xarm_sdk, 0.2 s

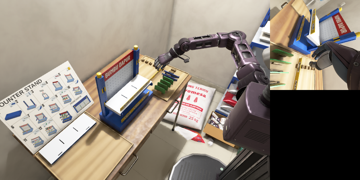R 527 -295 173, 34 -12 -93, 57 81 10, 14, tips 13 26 104, 17 53 105, 3 52 105, -11 53 102, -23 55 92. Base. Camera 291 555 873, 30 -63 -72, -90 -44 0
arm.set_servo_cartesian([526.9, -295.1, 172.6, 173.7, 20.1, 142.8])
arm.set_gripper_position(149)
arm.move_thumb(12.9, 25.9, 104.3)
arm.move_index(17.4, 53.0, 105.2)
arm.move_middle(3.3, 52.4, 105.3)
arm.move_ring(-11.0, 52.9, 102.1)
arm.move_little(-23.1, 54.8, 91.7)
base.move(0.0, 0.0, 0.0)

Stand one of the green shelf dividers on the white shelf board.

arm.set_servo_cartesian([516.5, -317.4, 151.2, 174.1, 23.0, 152.5])
arm.set_gripper_position(148)
arm.move_thumb(12.8, 26.0, 104.3)
arm.move_index(17.4, 52.8, 105.2)
arm.move_middle(3.3, 52.5, 104.9)
arm.move_little(-23.0, 54.9, 91.7)
base.move(0.0, 0.1, 0.0)
